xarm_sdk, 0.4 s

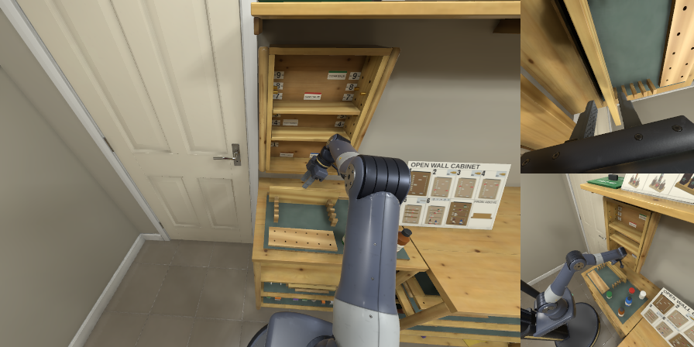R 640 129 1009, -8 41 -91, -98 -21 -1, 35. Base. Camera 24 176 1563, 73 20 -65, 26 -97 0
arm.set_servo_cartesian([640.4, 129.4, 1009.3, -179.2, 24.6, -77.3])
arm.set_gripper_position(272)
base.move(0.0, 0.0, 0.0)

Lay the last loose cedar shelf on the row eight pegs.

arm.set_servo_cartesian([640.3, 128.1, 977.8, -179.3, 24.6, -77.8])
arm.set_gripper_position(230)
